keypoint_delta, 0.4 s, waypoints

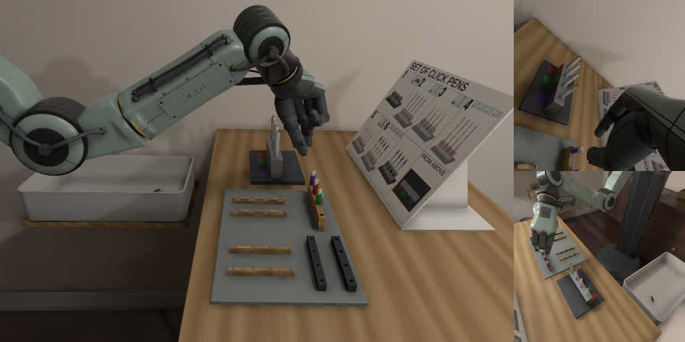R 107 266 691, 30 95 -2, 39 -10 92, 9, tips 19 37 148, 21 76 150, 8 53 89, -14 48 80. Camera 1225, 1 43 90, 100 -3 0

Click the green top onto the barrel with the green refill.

R523521427506502525482501539t500500500i500501500m500500500r500500500
